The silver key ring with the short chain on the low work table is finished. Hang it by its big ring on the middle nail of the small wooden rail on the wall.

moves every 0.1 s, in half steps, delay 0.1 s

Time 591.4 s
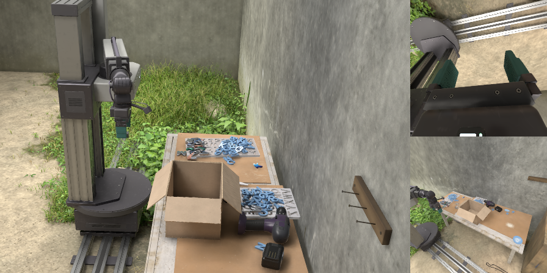C526 R427703676500600500500500400094e421654700

hold
E495490
E483465
E469435
E460416
E461418
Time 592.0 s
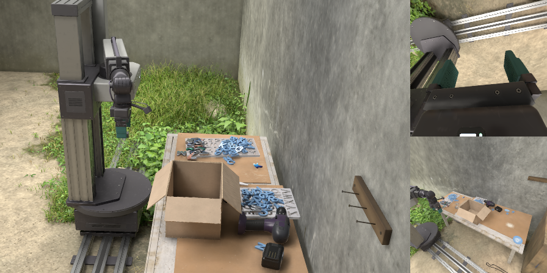C526 R427703676500600500500500400094e421654700

E472442
hold
hold
hold
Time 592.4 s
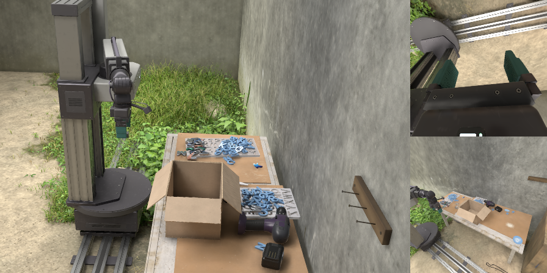C526 R427703676500600500500500400094e421654700

hold
hold
hold
R525500513500500500460
R552500528500500500460
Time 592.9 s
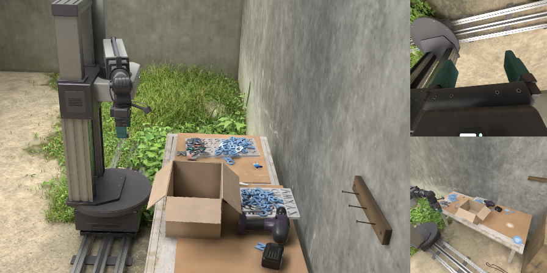C526 R427703676500600500500500400094e421654700

R582500543500500500460
R596500552
R607500556
R607500556502498499460
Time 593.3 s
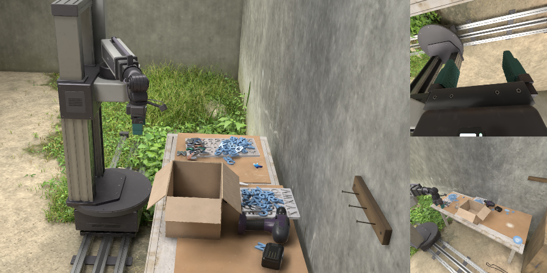C526 R444703685499600500500500400083e433654707

R607500556502498499461
R608500558
R608500558
R610500556
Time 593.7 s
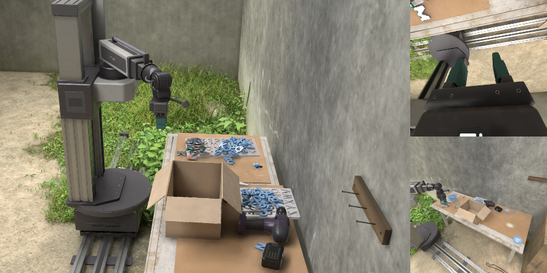C526 R463703695499600500501500400052e449654716

R606500554
R607500556
R607500556499502498500
R606500554
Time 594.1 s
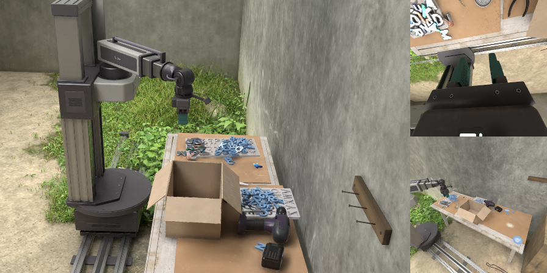C526 R487703708499600500501500400040e467654724

R592500547500504497500
R571500536
R542500521502502499500
R516500508
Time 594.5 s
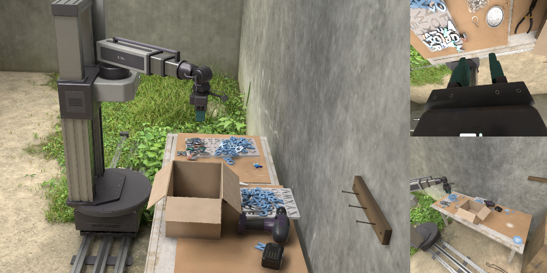C526 R503703716500600499499499400040e483654731

hold
R500500500
hold
R500502500
R500510500e500510500
R500520500e500520500
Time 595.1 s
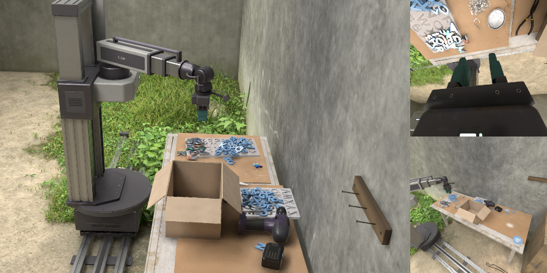C526 R505703717500600500498500400040e484654731

R500532500e500532500
R500544500e500540500
R500554500e500548500
R500562500e500548500
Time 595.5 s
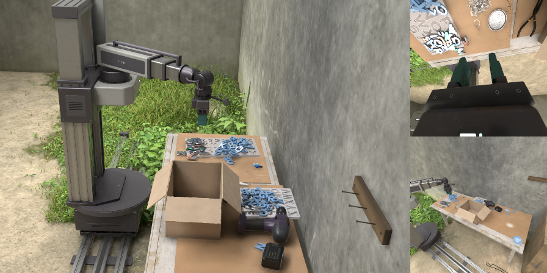C526 R505709717500600500498500400040e484660731

R500560500e500548500
R500560500e500546500
R500560500e500546500
R500558500e500546500
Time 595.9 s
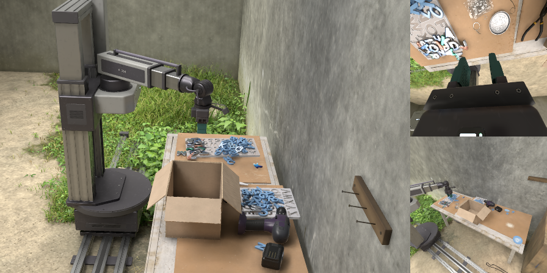C526 R505719717500600500498500400040e484670731

R500562500e500548500
R500560500e500546500
R500560500e500546500
R500558500e500546500
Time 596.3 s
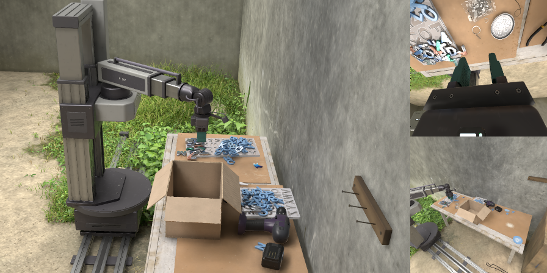C526 R505729717500600500498500400040e484680731

R500560500e500546500
R500562500e500546500
R500560500e500546500
R500560500e500548500
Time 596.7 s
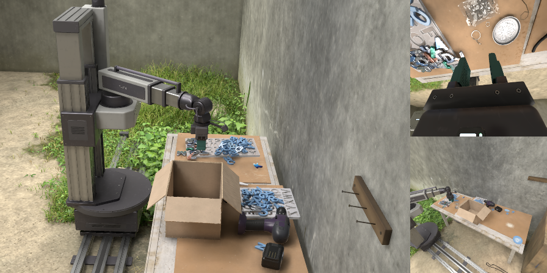C526 R505739717500600500498500400040e484690731

R500560500e500548500
R500560500e500546500
R500556500e500548500
R500548500e500548500
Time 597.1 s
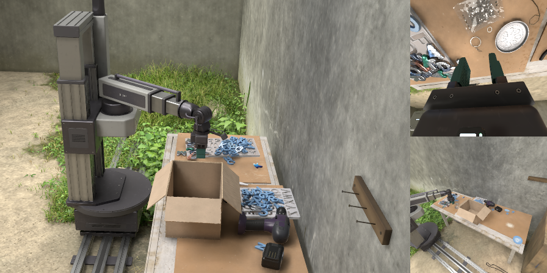C526 R505749717500600500498500400040e484700731

R500536500e500536500
R500518500e500518500
hold
hold
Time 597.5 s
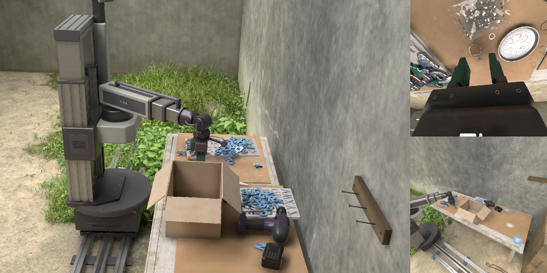C526 R505756717500600500498500400040e484708731

R510500503
R518500506
R516500505
hold
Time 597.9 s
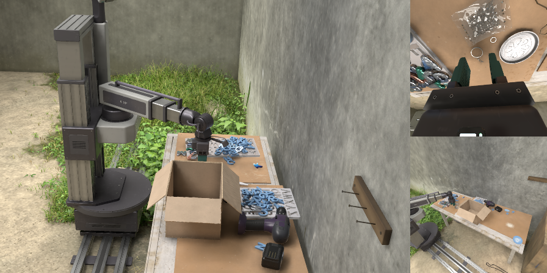C526 R507756718500600500498500400040e486707732

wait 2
R500504500
R500516500e500516500
R500530500e500530500
R500534500e500534500
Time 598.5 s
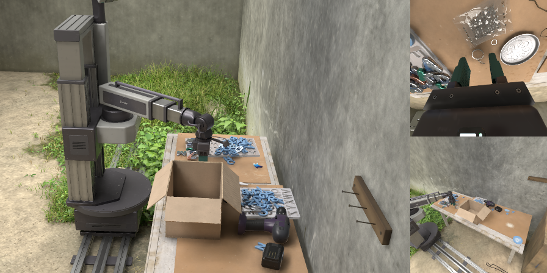C526 R508757718500600500498500400040e487709732

R500524500e500524500
hold
hold
hold
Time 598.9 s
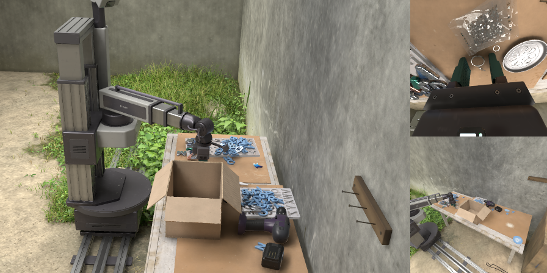C526 R508762718500600500498500400040e487713732

R500500500500500500474
hold
hold
hold
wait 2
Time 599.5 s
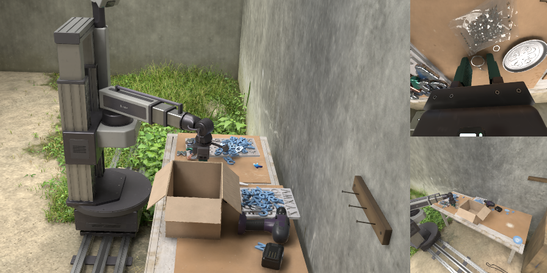C526 R508762718500600500498500400032e487713732

hold
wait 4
R500496500
R500486500e500486500
R500474500e500474500
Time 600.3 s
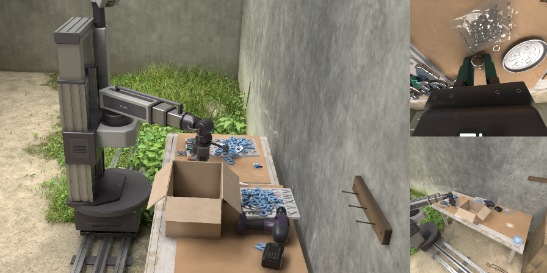C526 R508762718500600500498500400024e487713732

R500464500e500464500
R500456500e500458500
R500448500e500452500
R500442500e500452500
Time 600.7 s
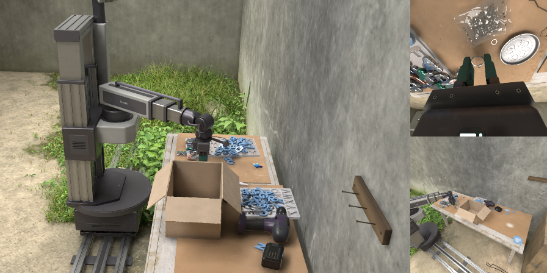C526 R508755718500600500498500400024e487706732

R500440500e500452500
R500438500e500452500
R500440500e500452500
R500438500e500454500
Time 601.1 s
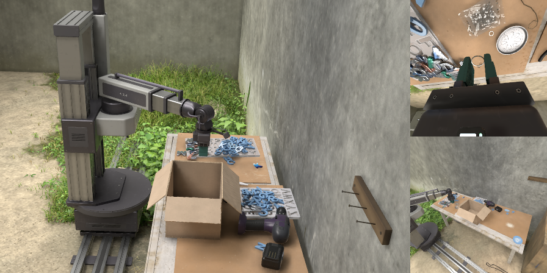C526 R508746718500600500498500400024e487696732

R500438500e500452500
R500438500e500452500
R500440500e500452500
R500440500e500452500
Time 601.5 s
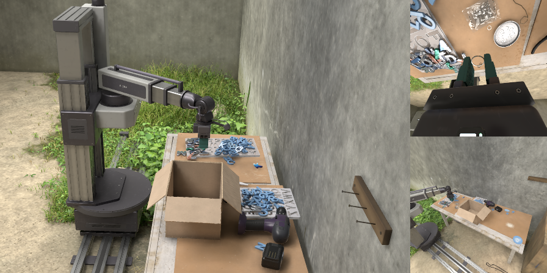C526 R508736718500600500498500400024e487686732

R500440500e500454500
R500440500e500452500
R500438500e500452500
R500440500e500454500
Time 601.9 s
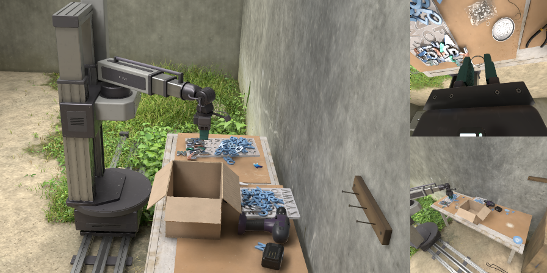C526 R508726718500600500498500400024e487676732

R500438500e500454500
R500438500e500452500
R500440500e500454500
R500438500e500452500
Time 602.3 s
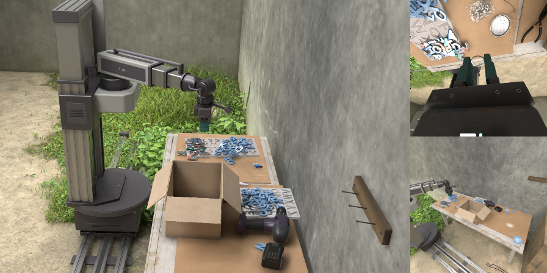C526 R508715718500600500498500400024e487666732

R500440500e500452500
R500440500e500452500
R500444500e500452500
R500450500e500452500
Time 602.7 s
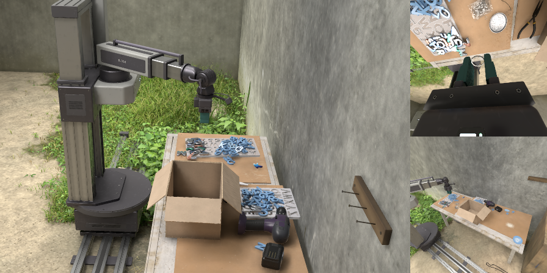C526 R508705718500600500498500400024e487657732

R500462500e500462500
R500478500e500478500
hold
hold
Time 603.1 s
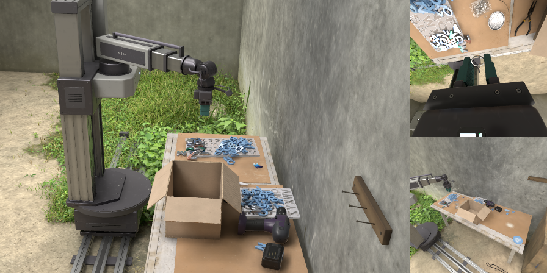C526 R508697718500600500498500400024e487649732

hold
R523500490506496488500
R545496480513492475500
R570492466519488462500
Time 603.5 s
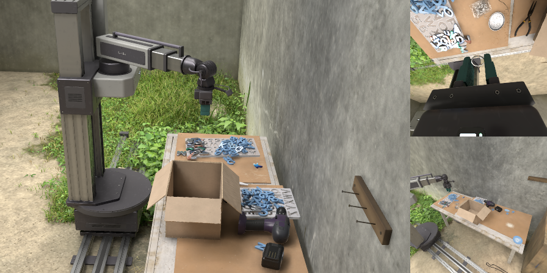C526 R508697718501600500499500400024e487649731

R585482456520486454500
R595472446519488447500
R594462439516490442500
R590454433513492442500
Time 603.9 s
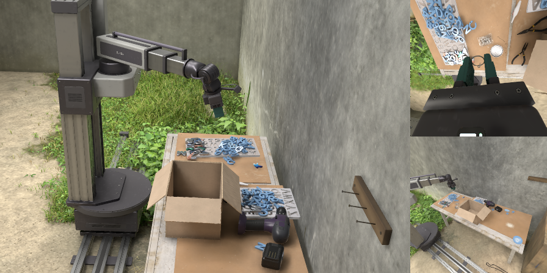C526 R525694709531594516510514401024e490648717

R587448427510496441500
R583442420506500442500
R576436415504502444500
R569432413501504446500
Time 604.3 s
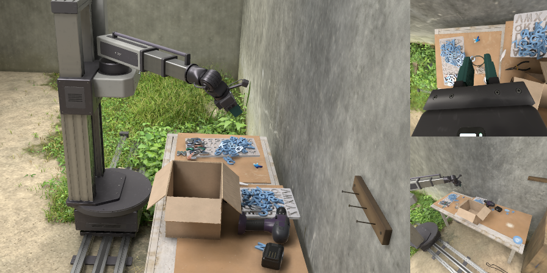C526 R543685695563573524520515403024e494649700

R561430409501508449500
R554430407499512450500
R548428402499514453500
R541428397497514454500
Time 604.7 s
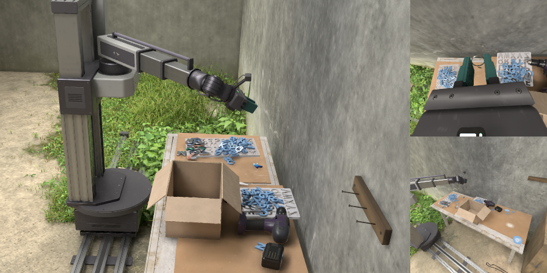C526 R556671677586546521520508402024e497649685

R534430395497516457500
R529430394498520458500
R523434396498522461500
R516442406497520467500
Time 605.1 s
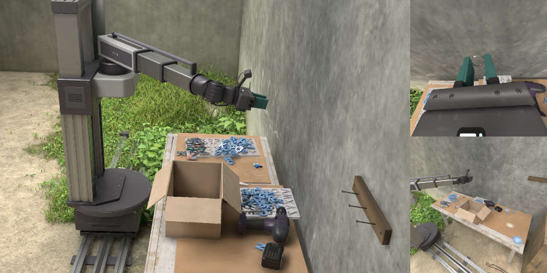C526 R562660658597522512512502401024e499649670

R508456425499516476500
R502474458501510484500
R501488484
hold
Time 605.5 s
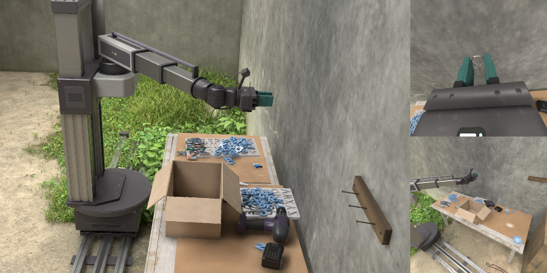C526 R565649641600501500500500400024e501649661

hold
R500500500
B500498500
B500494500
B500487500
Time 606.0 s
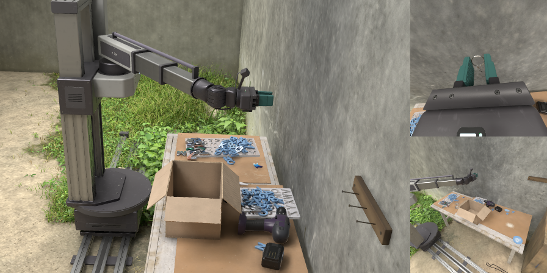C526 R565649640600500499499500400024e501649660

B500480500
B500472500
B500466500
B500460500
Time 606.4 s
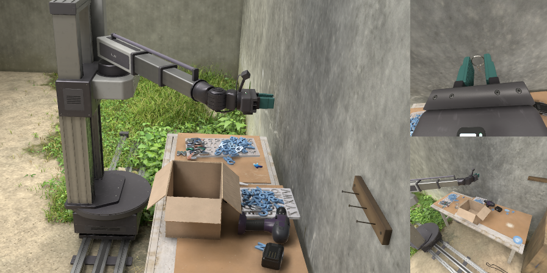C526 R565649634600500499499500400024e501649653

B500454500
B500448500
B500443500
B499439500
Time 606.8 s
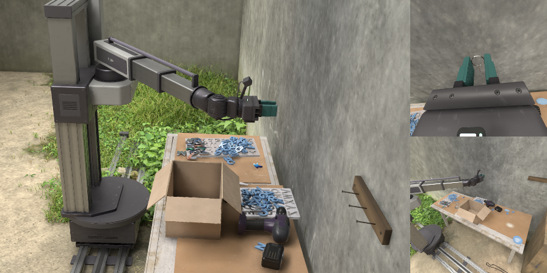C526 R565649614600500499499500400024e501649634

B499435500
B500432500
B500429501
B500428501
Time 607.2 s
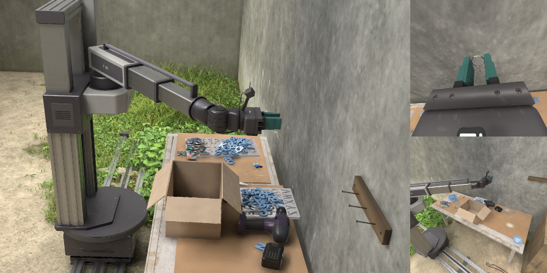C526 R565649587600500499499500400024e501649607

B500426500
B500425500
B499424500
B499426500
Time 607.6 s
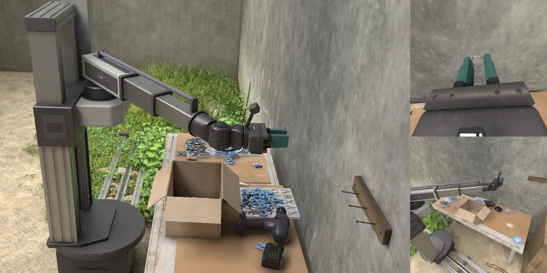C526 R565649556600500499499500400024e501649576

B500427500
B500429500
B500431500
B500434500
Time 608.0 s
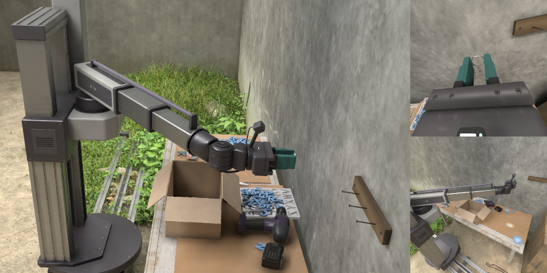C526 R565649525600500499499500400024e501649545

B499439500
B499444500
B500449500
B500454500
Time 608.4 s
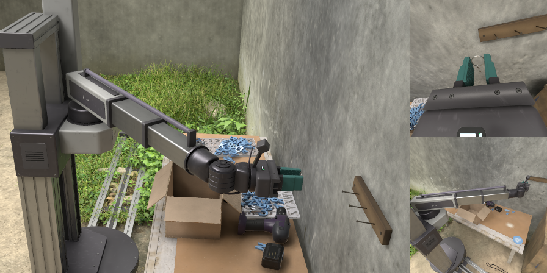C526 R565649499600500499499500400024e501649519

B500460500
B500465501
B500472501
B500479500
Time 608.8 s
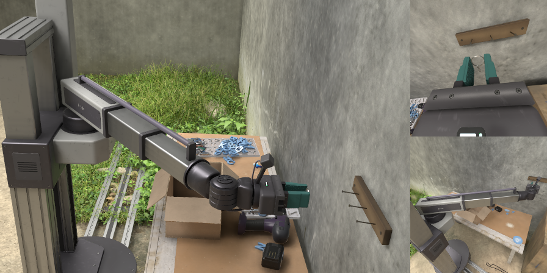C526 R565649481600500500500500400024e501649501

B500486499
hold
hold
hold
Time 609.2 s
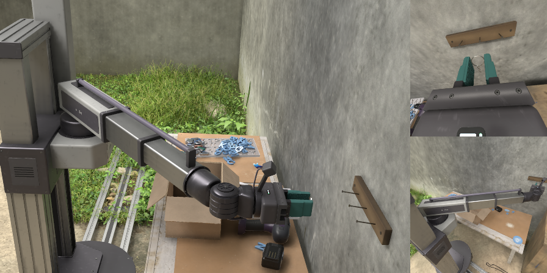C526 R565649474600500499499500400024e501649495

hold
hold
hold
R514500499
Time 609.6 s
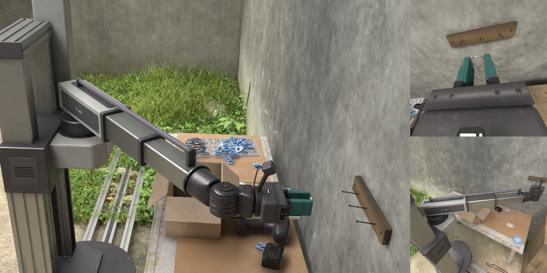C526 R565649475600500499499500400024e501649495

R529502498
R545502496
R552504492500500503500
R558504493
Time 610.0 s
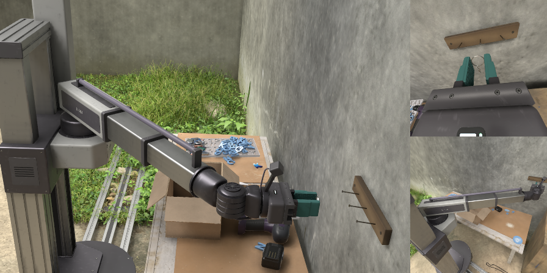C526 R570649475600501500500500400023e506649494

R558504496
R549502498
R539500498
R533500500
